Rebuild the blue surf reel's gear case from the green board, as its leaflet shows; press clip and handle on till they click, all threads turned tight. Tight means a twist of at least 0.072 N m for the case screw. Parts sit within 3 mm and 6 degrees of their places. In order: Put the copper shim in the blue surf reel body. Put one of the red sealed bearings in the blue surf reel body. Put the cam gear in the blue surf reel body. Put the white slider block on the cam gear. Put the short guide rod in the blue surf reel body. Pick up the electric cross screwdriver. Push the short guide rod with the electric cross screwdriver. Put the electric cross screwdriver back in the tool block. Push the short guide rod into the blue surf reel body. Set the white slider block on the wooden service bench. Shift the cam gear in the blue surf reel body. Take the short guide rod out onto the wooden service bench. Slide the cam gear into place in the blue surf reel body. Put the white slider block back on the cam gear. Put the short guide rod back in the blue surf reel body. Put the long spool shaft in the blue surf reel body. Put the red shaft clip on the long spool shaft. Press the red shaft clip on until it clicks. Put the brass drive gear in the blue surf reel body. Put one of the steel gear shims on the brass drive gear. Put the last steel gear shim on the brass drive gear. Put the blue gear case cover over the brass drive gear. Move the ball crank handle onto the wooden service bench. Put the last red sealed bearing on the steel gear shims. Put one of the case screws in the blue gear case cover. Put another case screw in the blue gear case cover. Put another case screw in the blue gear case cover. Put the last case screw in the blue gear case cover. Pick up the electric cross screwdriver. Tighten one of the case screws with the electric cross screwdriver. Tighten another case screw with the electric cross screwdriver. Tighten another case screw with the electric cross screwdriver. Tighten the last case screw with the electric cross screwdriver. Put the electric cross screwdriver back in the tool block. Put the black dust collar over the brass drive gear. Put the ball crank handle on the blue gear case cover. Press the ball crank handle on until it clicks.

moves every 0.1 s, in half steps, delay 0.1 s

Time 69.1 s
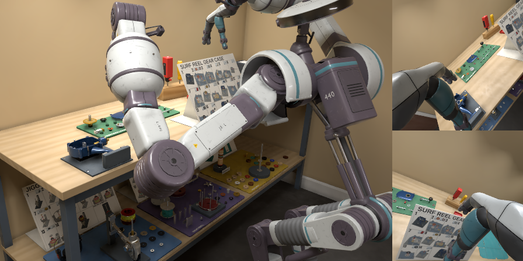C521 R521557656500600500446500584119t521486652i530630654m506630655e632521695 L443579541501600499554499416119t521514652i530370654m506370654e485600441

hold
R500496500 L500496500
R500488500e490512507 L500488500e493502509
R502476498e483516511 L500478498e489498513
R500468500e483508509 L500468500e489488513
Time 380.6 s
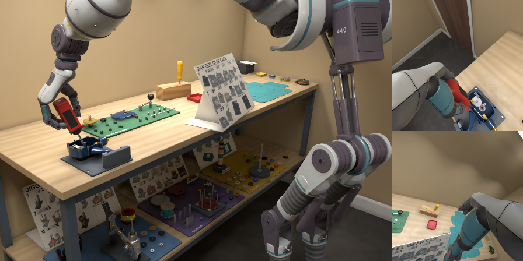C521 R540503693500600500456500590119t521486652i530630654m506630655e645496718 L402602528528591532572458555036t521471653i529415654m505414654e488474477

hold
hold
L502496502
L503494504
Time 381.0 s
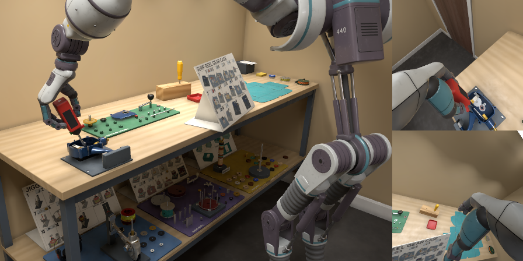C521 R540503693500600500456500590119t521486652i530630654m506630655e645496718 L402602528528591532573458555036t521471653i529415654m505414654e488474477

hold
L500496502500500500500
L500496502
L501494504
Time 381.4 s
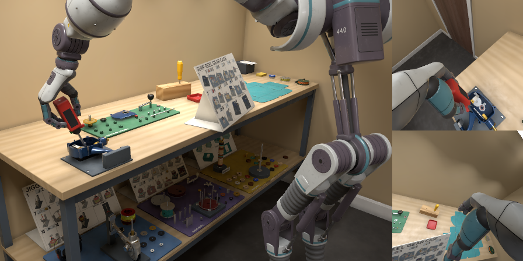C521 R540503693500600500456500590119t521486652i530630654m506630655e645496718 L402602528528591531573459555036t521471653i529416654m505414654e488474477

L501494504
L500496502500500500500
hold
L502498502502500500500
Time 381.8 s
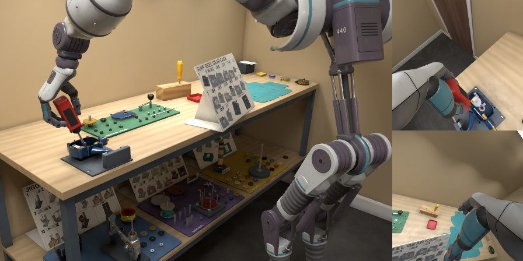C521 R540503693500600500456500590119t521486652i530630654m506630655e645496718 L402601529527591531573459555036t521471653i529416654m505414654e488474477

hold
hold
hold
L500496502500500500500t502466489m501512497
L501494504
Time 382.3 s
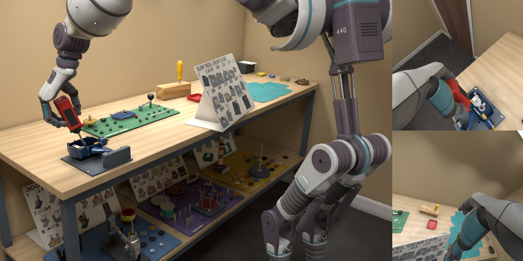C521 R540503693500600500456500590119t521486652i530630654m506630655e645496718 L402601529527591531573459555036t521471653i529416654m505414654e488473477

L501492506500500500500
L503492506500500500500
L503494504500500500500
L503494504500500500500
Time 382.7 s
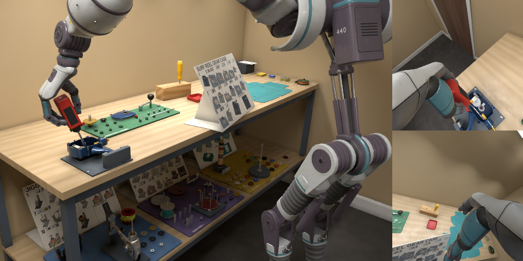C521 R540503693500600500456500590119t521486652i530630654m506630655e645496718 L402600529526592530573461555036t520471653i529415654m505414654e488473478

L503494506500500500500
L503494506500500500500
L503496504500500500500
hold
